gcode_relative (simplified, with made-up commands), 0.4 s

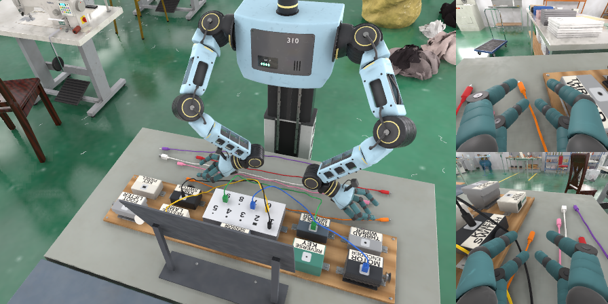R 289 -249 55, 22 -88 -42, -97 -24 0, 43, tips 18 -30 131, 19 29 131, -19 12 131, -19 -12 131. L 307 362 55, 10 90 -42, 99 -11 0, 44, tips 19 30 131, 19 -30 131, -19 -12 131, -19 12 132. Base. Camera 1119 225 1085, -65 -29 -70, -33 94 -7

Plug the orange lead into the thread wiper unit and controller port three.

T1 G91 G1 X17.2 Y-37.2 Z-10.4 A0.3 B0.4 C-10.3 S42.7
T2 G91 G1 X-8.7 Y22.4 Z-6.8 A0.0 B0.1 C11.9 S43.9
